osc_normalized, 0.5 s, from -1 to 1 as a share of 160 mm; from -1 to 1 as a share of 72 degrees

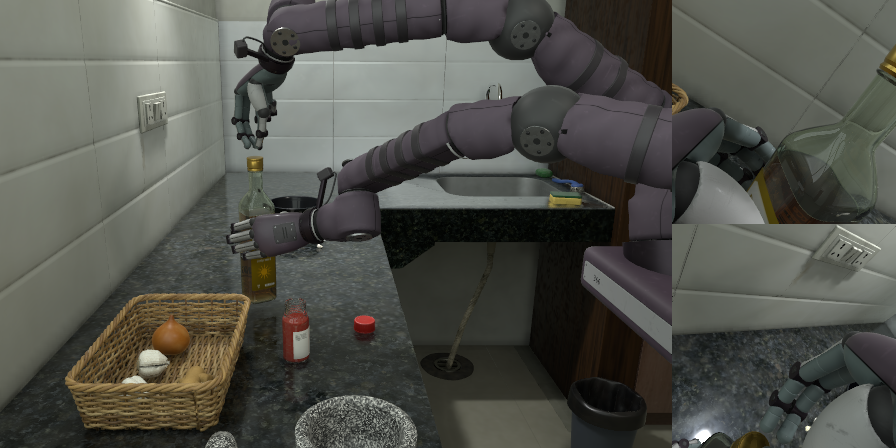R 785 -323 321, 0 0 -100, 63 -78 0, 9, tips 15 30 139, 24 54 140, 6 54 141, -9 32 70, -22 32 63. L 788 -329 144, 42 -83 -36, -89 -45 0, 55, tips 17 -8 140, 21 -78 141, 4 -78 141, -13 -78 136, -28 -73 120. Camera 642 752 467, -1 -96 -27, -100 1 0

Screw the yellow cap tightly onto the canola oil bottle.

[0.004, -0.027, 0.004, 0.001, 0.002, 0.275, 0.22, 0.001, -0.112, 0.000, 0.000, 0.112, 0.000, 0.000, 0.112, 0.000, 0.000, 0.000, 0.000, 0.000, 0.000, 0.000, 0.005, -0.029, -0.015, 0.018, 0.005, -0.001, 0.30, 0.000, 0.000, 0.000, 0.000, 0.000, 0.000, 0.000, 0.000, 0.000, 0.000, 0.000, 0.000, 0.000, 0.000, 0.000]
